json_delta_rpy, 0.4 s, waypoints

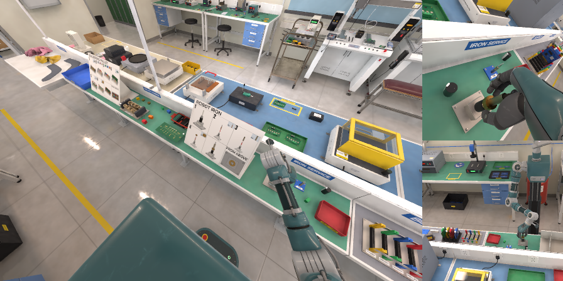R 525 -85 95, 1 1 -100, 52 -85 -1, 33, tips 15 23 124, 24 70 125, 7 71 126, -10 40 66, -21 39 59. Base. Camera 116 41 756, 49 33 -80, 56 -83 0

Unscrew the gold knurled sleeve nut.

{"arm": {"position": {"x": -0.9, "y": -0.3, "z": 0.0}, "rotation": {"roll": -0.1, "pitch": 0.2, "yaw": -0.1}, "grip": 0.25, "thumb": {"thumb_x": 0.0, "thumb_y": 6.0, "thumb_z": 0.0}, "index": {"index_x": 0.0, "index_y": -5.0, "index_z": 0.0}, "middle": {"middle_x": 0.0, "middle_y": -6.0, "middle_z": 0.0}, "ring": {"ring_x": -0.1, "ring_y": 0.0, "ring_z": -0.7}, "little": {"little_x": 0.3, "little_y": -0.1, "little_z": -0.1}}, "base": {"forward": 0.1, "left": -0.1, "turn_left": 0.0}}
